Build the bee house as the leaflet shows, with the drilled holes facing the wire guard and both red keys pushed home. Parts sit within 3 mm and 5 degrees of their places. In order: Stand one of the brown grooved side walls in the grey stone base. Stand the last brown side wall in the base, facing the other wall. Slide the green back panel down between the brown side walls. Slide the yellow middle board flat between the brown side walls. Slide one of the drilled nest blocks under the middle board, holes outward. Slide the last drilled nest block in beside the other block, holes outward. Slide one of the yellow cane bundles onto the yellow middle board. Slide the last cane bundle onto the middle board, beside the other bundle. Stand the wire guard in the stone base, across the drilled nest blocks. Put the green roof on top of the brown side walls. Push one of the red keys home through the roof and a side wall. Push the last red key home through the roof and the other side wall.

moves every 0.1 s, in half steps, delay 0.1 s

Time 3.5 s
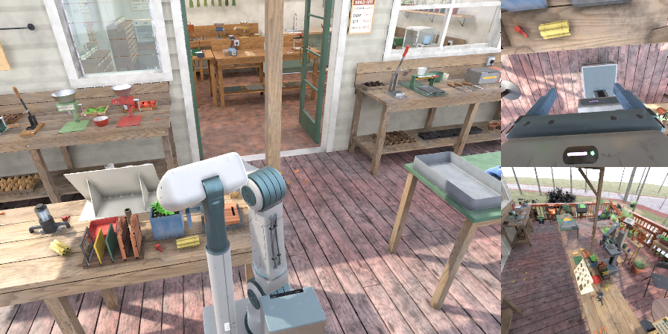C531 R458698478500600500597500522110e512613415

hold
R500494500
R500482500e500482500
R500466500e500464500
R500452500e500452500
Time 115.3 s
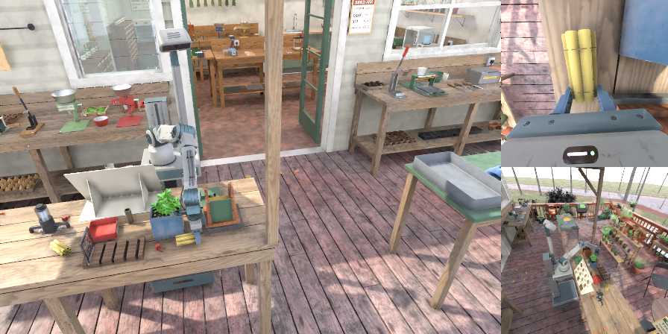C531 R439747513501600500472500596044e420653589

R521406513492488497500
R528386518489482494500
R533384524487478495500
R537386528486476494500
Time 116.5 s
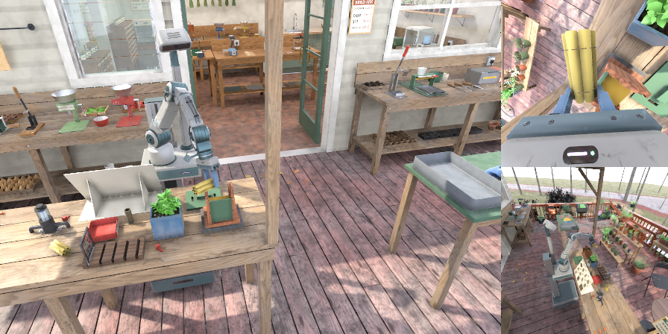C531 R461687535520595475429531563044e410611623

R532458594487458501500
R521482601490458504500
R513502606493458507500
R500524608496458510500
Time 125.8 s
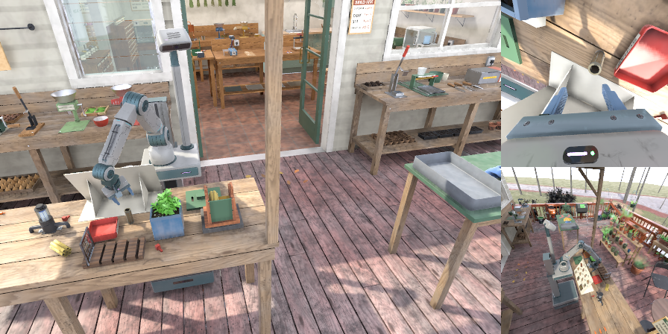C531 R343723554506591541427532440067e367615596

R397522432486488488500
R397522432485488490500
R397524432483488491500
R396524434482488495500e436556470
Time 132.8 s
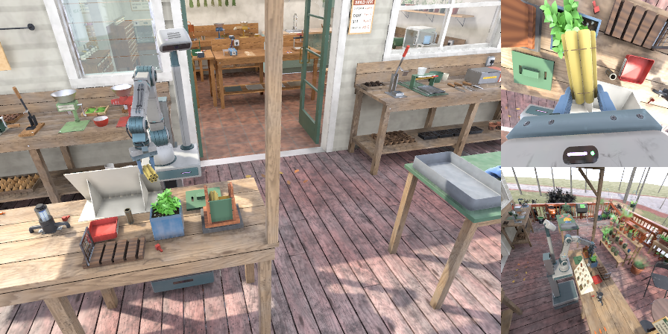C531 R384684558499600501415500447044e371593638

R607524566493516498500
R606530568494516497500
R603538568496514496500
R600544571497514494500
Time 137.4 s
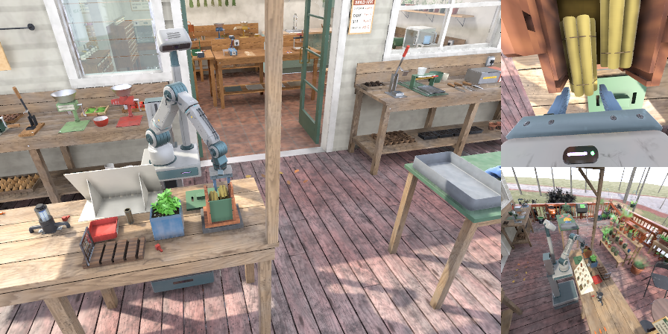C531 R462727581501600500402501479057e409611621

R500496506
hold
hold
R500500500500500500460
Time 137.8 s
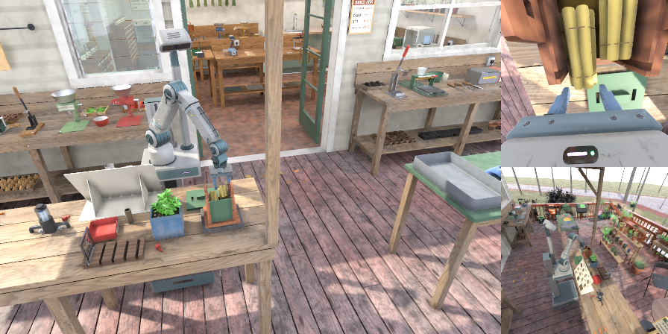C531 R462726582500600500402500480057e409610623

R500500500500500500460
R500500500500500500473
hold
R500500494
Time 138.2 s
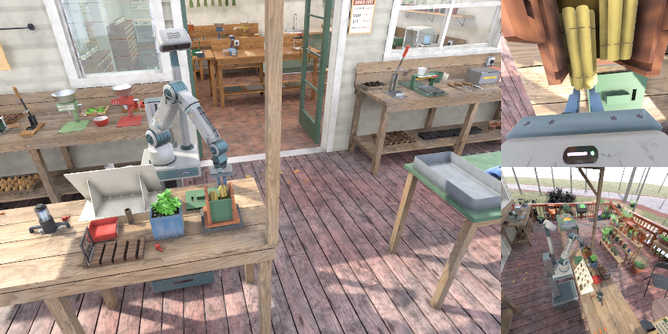C531 R462726582500600500402500480013e409611623

R503500483
R505500470
R507500461
R505500459
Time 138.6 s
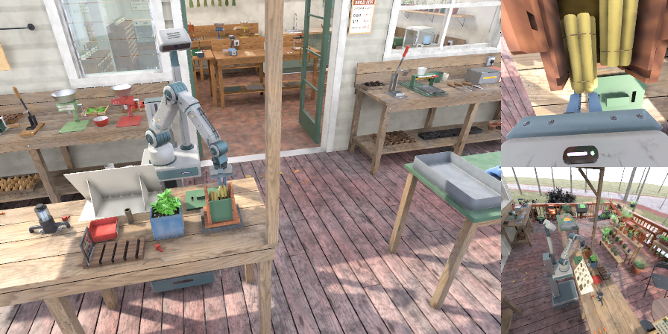C531 R463726579500600500402500480013e410612621

R505500465
R505500476
R503500483
hold
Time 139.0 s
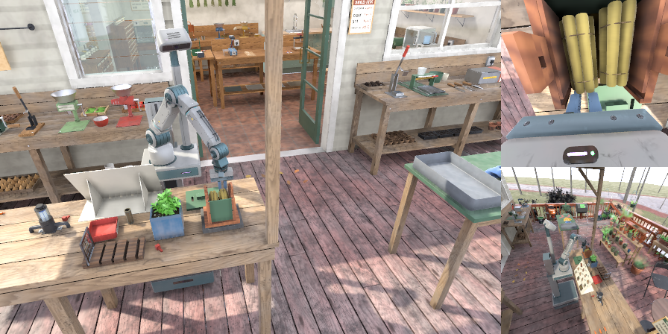C531 R464726572500600500402500480013e411614617

hold
R500500500
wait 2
R498498510
R494494522
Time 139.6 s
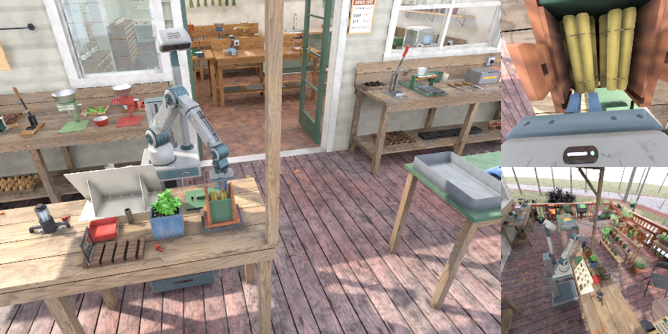C531 R465726571500600500402500480013e411615617

R484482532499500499500
R472464532497500497500
R457438513496500493500
R444418490493500490500
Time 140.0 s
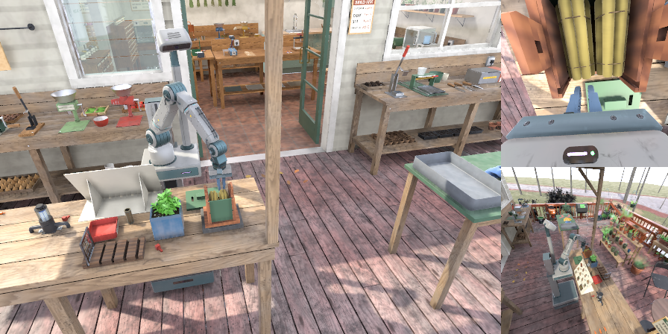C531 R462722576501600499402501480013e408610621

R430408467492500488500
R423408454490500490507
R419416444492502491500
R415424440490502493505
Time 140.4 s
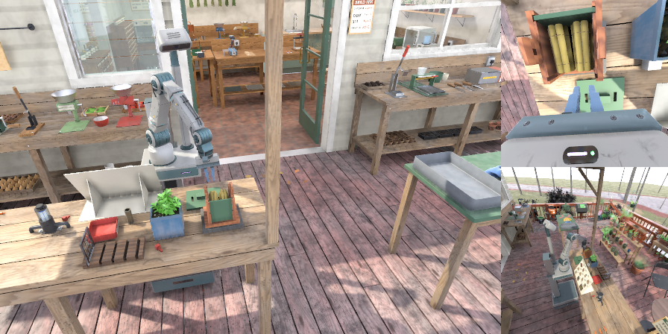C531 R448705571509599493402508479020e392600629

R410436437490502493500
R403446435492500494505
R397458432493500496500
R394470432494502497500
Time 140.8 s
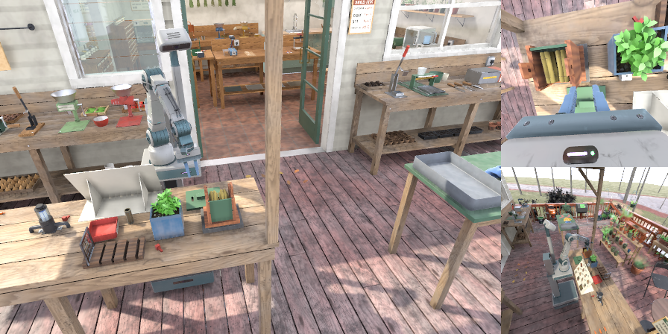C531 R431691558515598487403512480030e380596633

R391484435494502500500
R389494435
R388504438
R387514439
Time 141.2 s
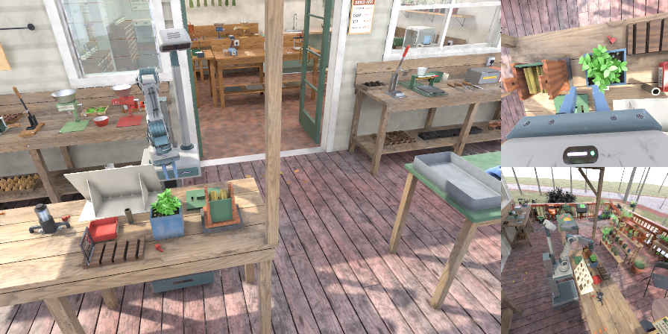C531 R409687544516597483403512480030e375596630

R387522442
R387528442
R387530442
R388534443497500500500
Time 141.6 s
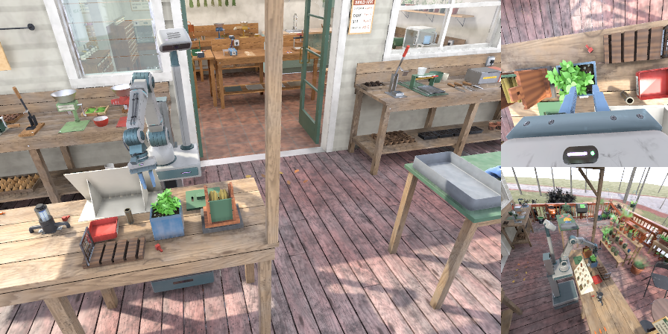C531 R386691532516597483403513480030e370599621

R390536445496500501500
R391536443496500501500
R391536441496500501500e466538441
R390538442493500501500
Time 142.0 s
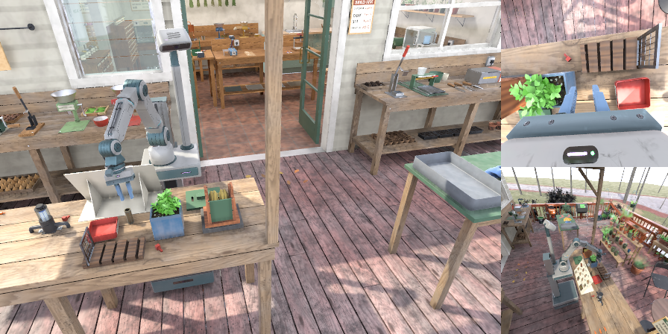C531 R364698519516597481403512479030e363605609

R390536442491500503500
R390534442490500504500
R393536439489500505500
R400540438489500505500
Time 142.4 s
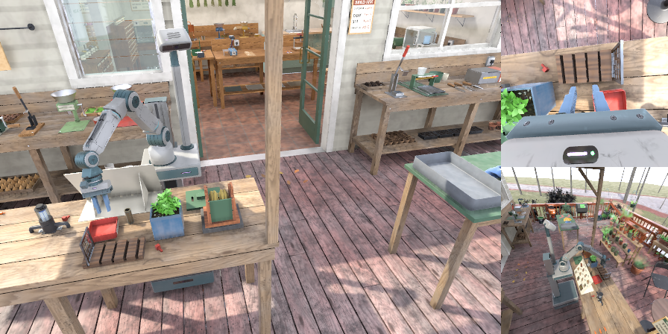C531 R342705507515596477403510478030e355614598

R419544444489500505500
R442546453491500505500
R471538470
R492526483
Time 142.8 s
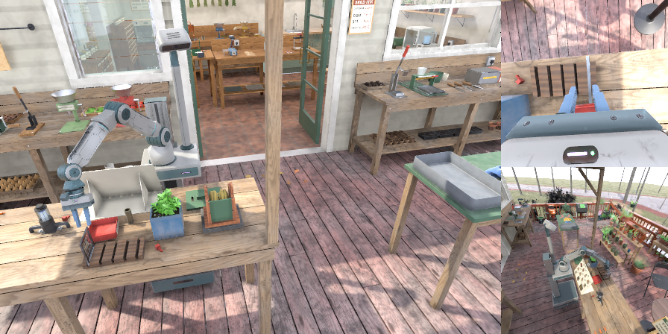C531 R325714495512595470403505478030e346625589

R502512493
hold
hold
hold
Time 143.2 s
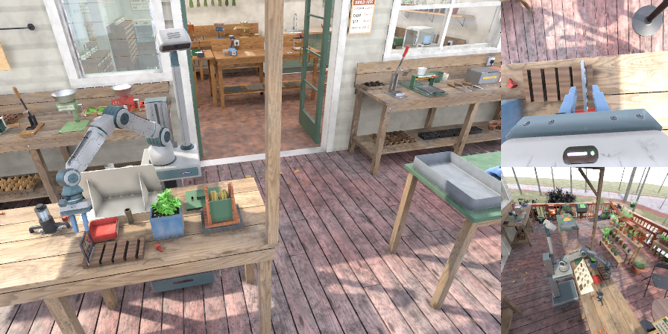C531 R324717493511594469403504478030e345628586

hold
R501506499
R502516496499502501500
R503528492500502503500
R503534492500502503500
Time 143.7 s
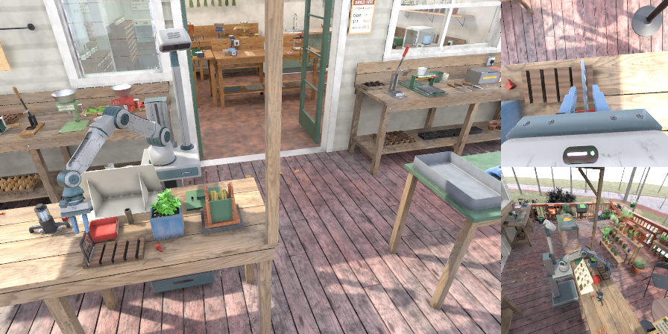C531 R324719492511594469402504479030e345628586

R503530492500500503500
R503522494500500503500
hold
hold
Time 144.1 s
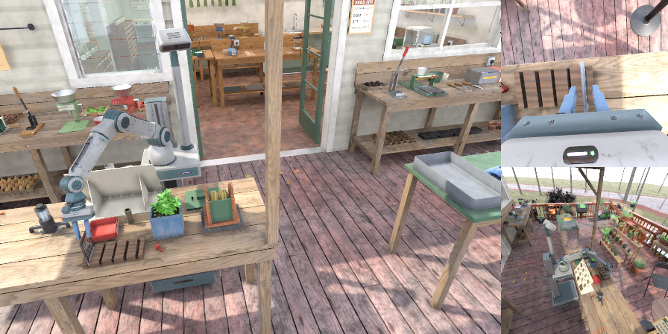C531 R325725491509595469402502479030e346631583

hold
R497500500500502500470
hold
R500500500500500500500
hold
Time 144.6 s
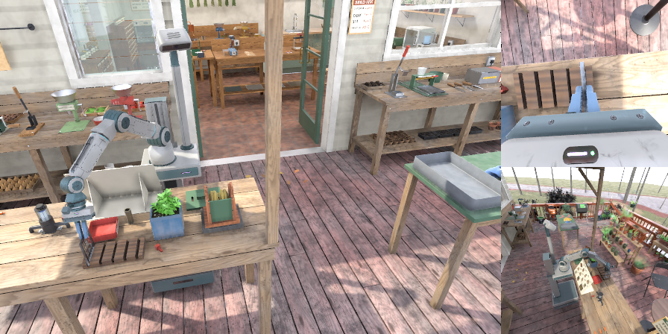C531 R325725490508595469402502480006e346631583

R500492500
R500476500
R500458500
R500446500
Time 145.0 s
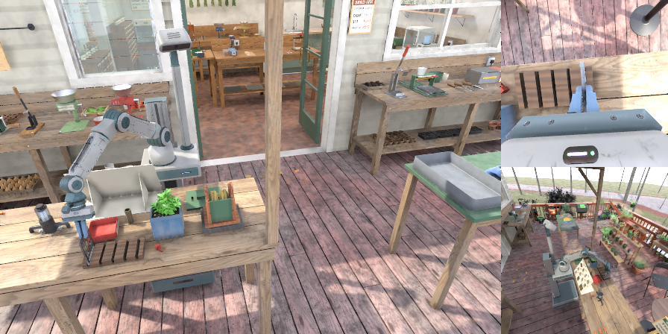C531 R325723490508595469402502479006e346631584

R500454500
R500476500
hold
hold
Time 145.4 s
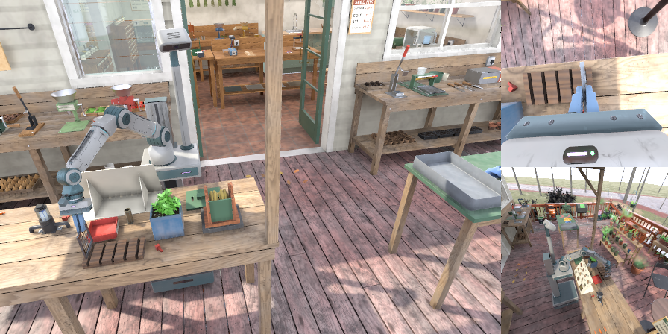C531 R325715491508595469402502479006e347628586

R508484503500498500500
R521464508499496501500
R543438517497490500500
R563420523497486500500
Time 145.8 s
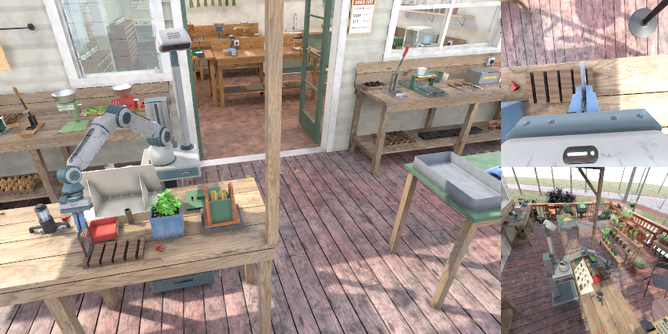C531 R326712491508595469402501478006e348626587

R577408529496482501500
R585408532496480501500
R592412534496478501500
R595418534496476501500
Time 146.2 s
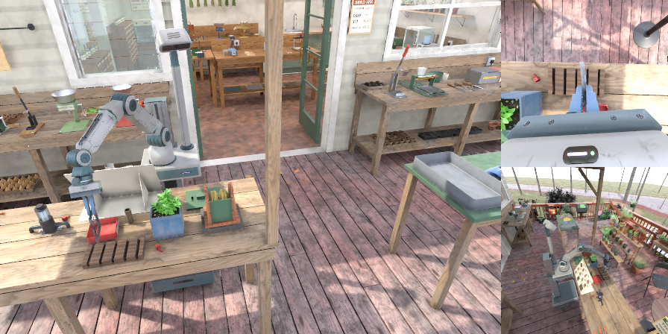C531 R341695497511594467406500467006e354614597

R598424537496474501500
R602428541496472501500
R604432545496472501500
R605440549496470501500
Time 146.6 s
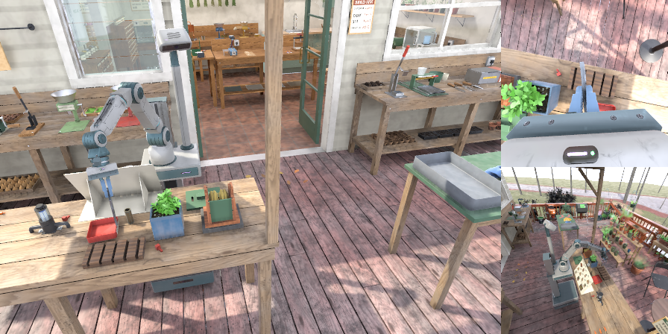C531 R361679505516593466413497450006e360605609

R605448552496468501500
R607454555499468501500
R609462559500466500500
R609468562500464500500
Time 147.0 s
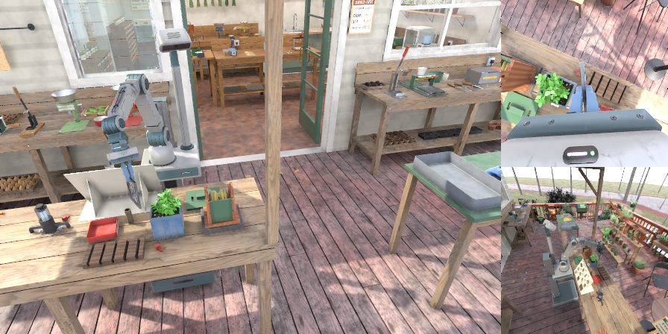C531 R382668516522592468426495433006e365599621

R607478566500464500500
R607484569501464501500
R606492573504462502500
R604500575506460503500
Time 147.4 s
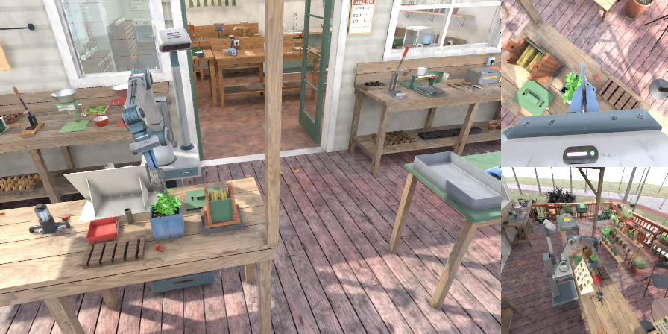C531 R404663530529592475445494416006e368596629

R601508575506460503500
R600514576506460503500
R598520578507460502500
R597524576507458502500
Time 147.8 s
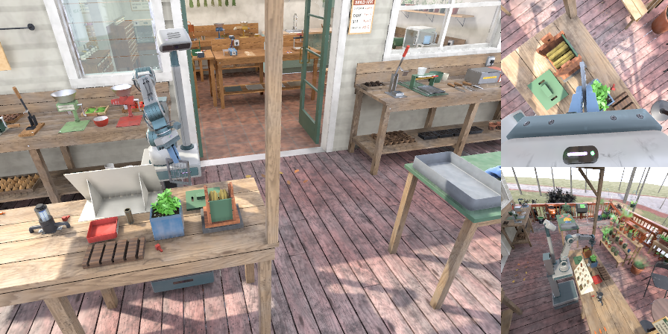C531 R424665546532594487471496404006e371595633

R599530572507458502500
R599534566506458503500
R596540558504460502500
R591548549501464501500
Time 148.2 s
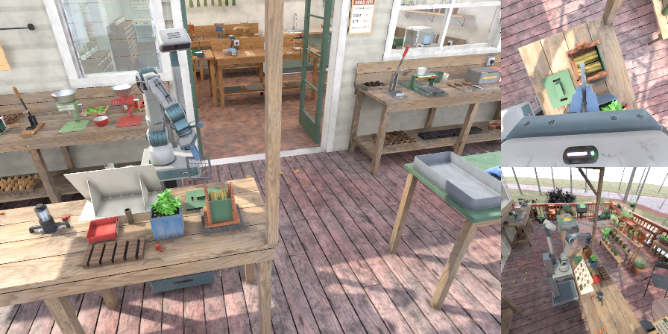C531 R444670561532595501500500400006e375596630

R570554533500474500500e535516473
R546552520499484499500
R522538509499492499500
R506522503
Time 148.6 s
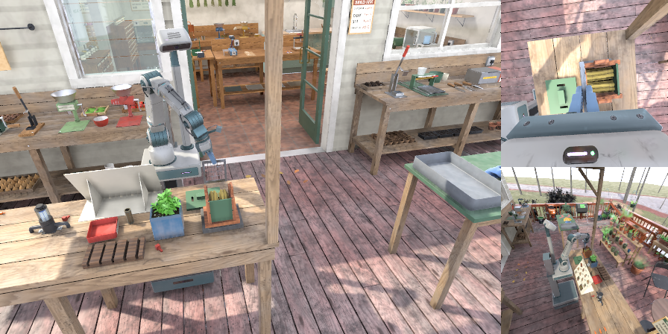C531 R459681569531595507520501402006e382599625

R499508499
hold
hold
hold
R500500500
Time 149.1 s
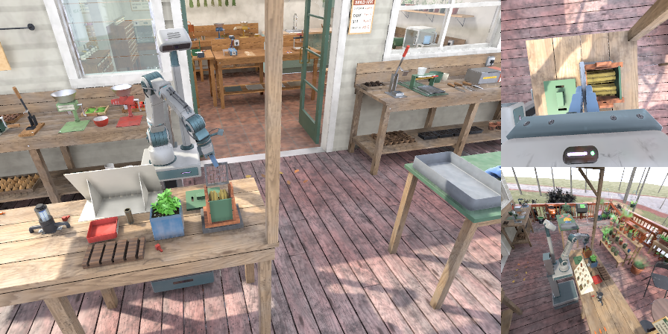C531 R460684569531595507521500402006e383600624

R500502500
R499506501
R497510500
R497512500
R497512500
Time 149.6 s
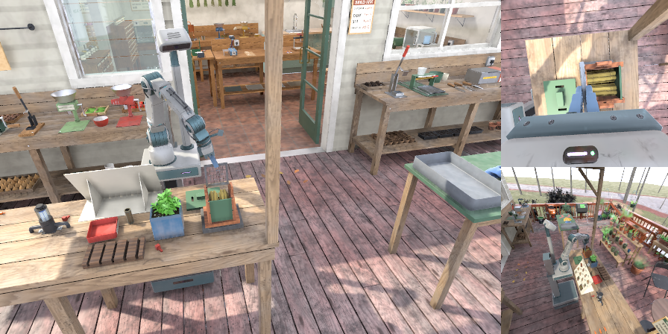C531 R459685570531595507521500402006e383600623

R500510500
R500510500
R500510500
hold
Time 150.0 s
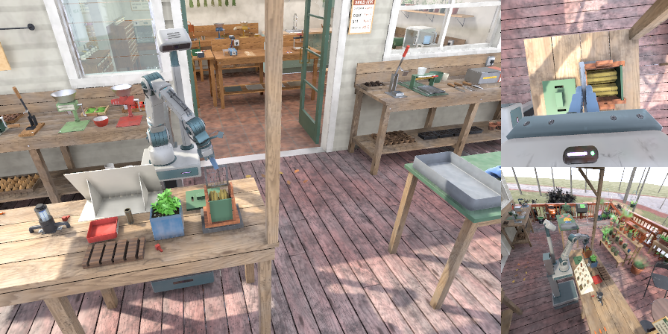C531 R459688569531595507521500402006e383600622

hold
hold
R499510501
R499524501
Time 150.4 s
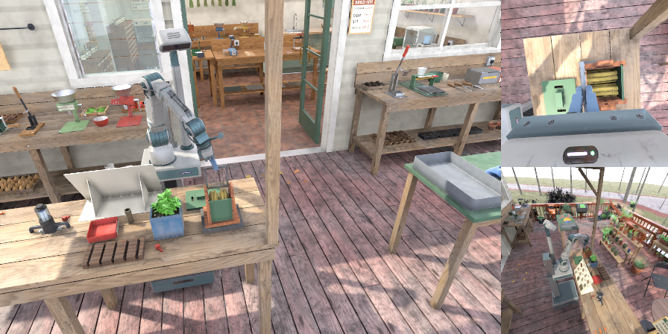C531 R459689569531595507521500402006e383600622

R500542500
R500556500
R500564500
R499568501
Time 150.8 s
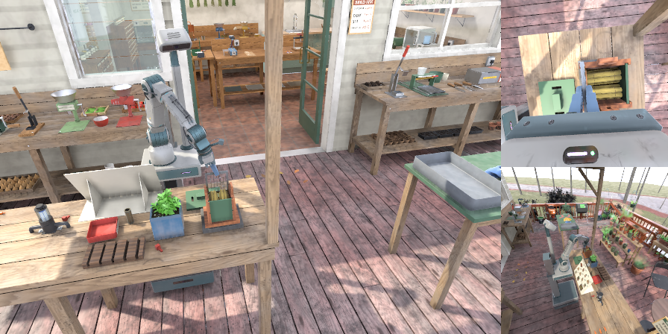C531 R459698570531595507521501402006e385602619

R497566500
R497564500
R500556500
R499548501
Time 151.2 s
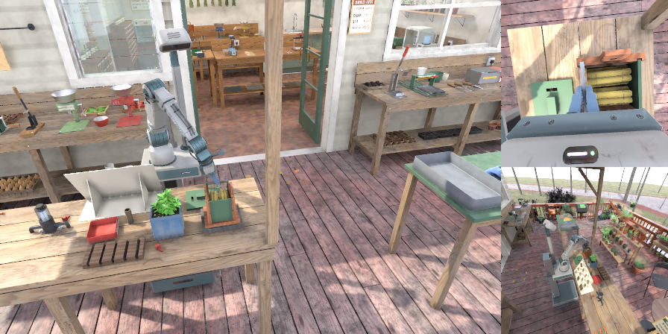C531 R459712569531595507521501402006e387606614

R499532501
R499516501
R500506500
hold
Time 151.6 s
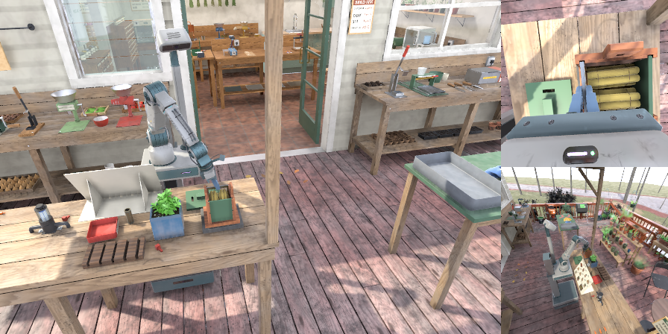C531 R459717569531595507521500402006e389608610

hold
R500500500500500500500
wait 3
R500500500500500500516
hold
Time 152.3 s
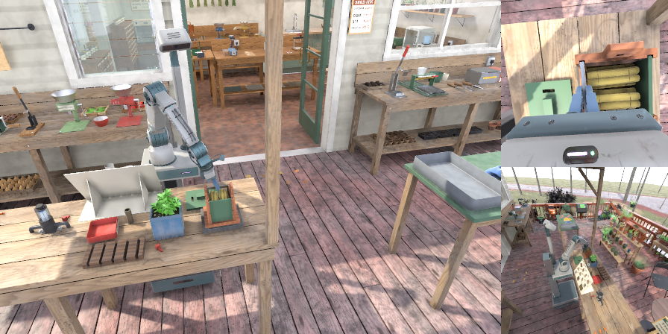C531 R459717569531595507521500402006e389608610

hold
hold
hold
hold
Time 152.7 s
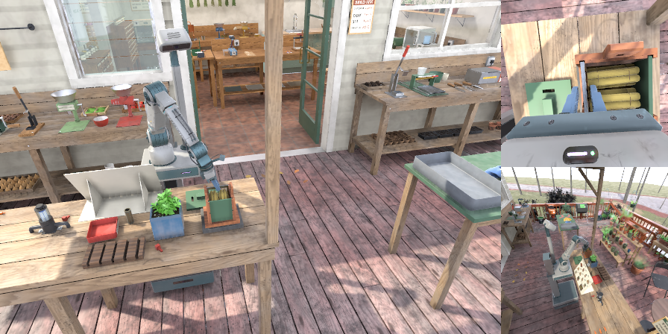C531 R459717569531595507521500402022e389608610

hold
R497492500
R492480500
R481458507500500503500
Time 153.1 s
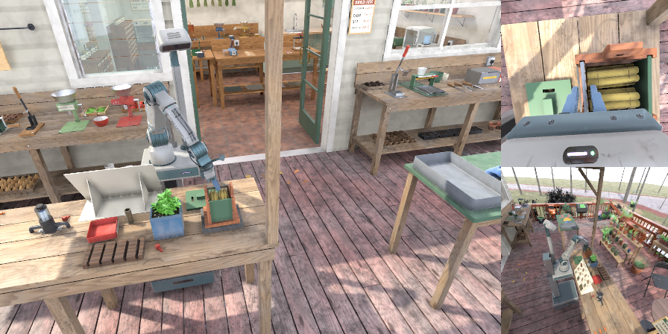C531 R459716569531595507521500402022e388608611

R470442518498498507500
R458448537494498514500
R449468557491498520503
R444508572489500524500
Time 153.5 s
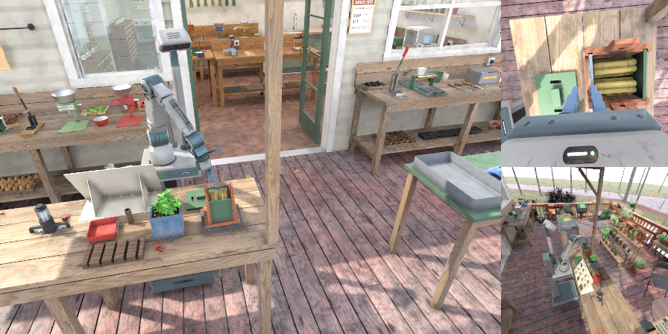C531 R452707574525597505522499402022e385602619

R443544576488502525511
R446574574494502522500
R450586569499502520512
R455596560502500517500
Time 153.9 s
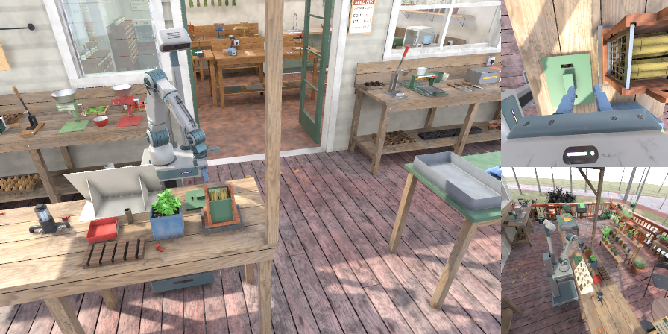C531 R440716589509600498521496402048e385598630

R460602551504500513512
R474596536504500507500
R484584521503500506500
R493560510
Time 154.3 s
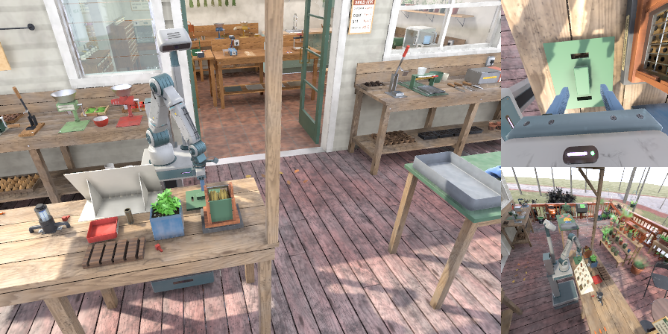C531 R433736598502600500521500402060e393602624

R496536504
R497514500
R499504499
hold
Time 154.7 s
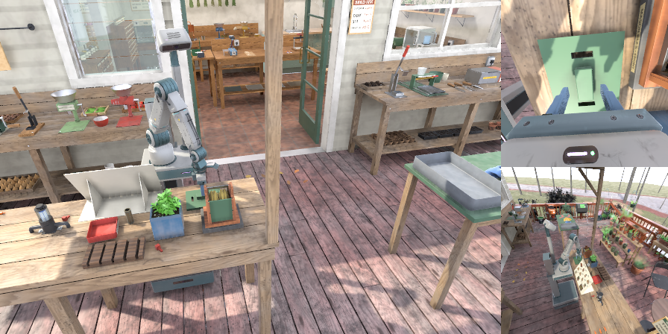C531 R432743599500600500522500402060e399606620

hold
R500508500
R500518500
R500530500
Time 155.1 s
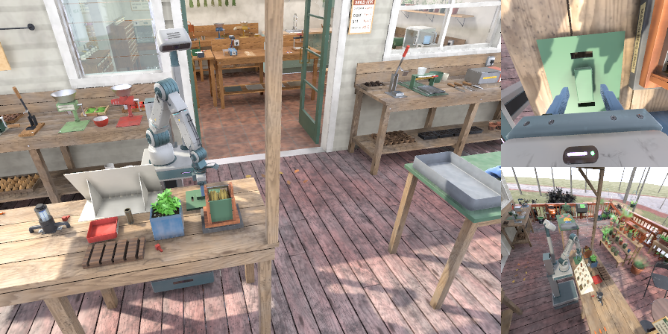C531 R433744599500600500521500402060e399607620

R500536500
R501534501
R501526501
hold
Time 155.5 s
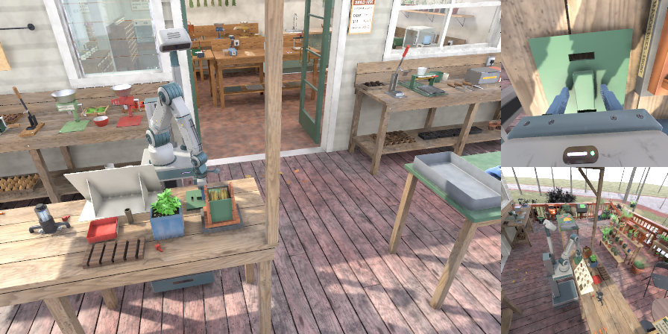C531 R433751599500600500522500402060e404611616

hold
hold
R500500500501500499460
R500500500501500499460
